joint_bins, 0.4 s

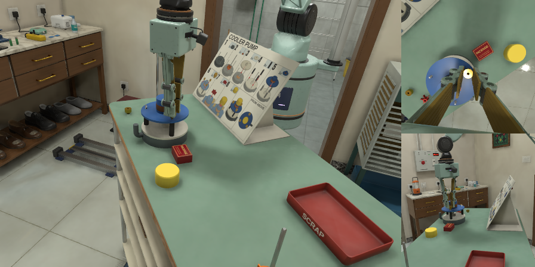R joints 18 41 95 0 44 -108, 808 -251 135, 0 0 -100, 100 -1 0, 22. Torso joints 158. Camera 1507 66 499, -82 -26 -50, -35 93 8

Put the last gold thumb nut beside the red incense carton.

127 120 123 128 141 133 0 128
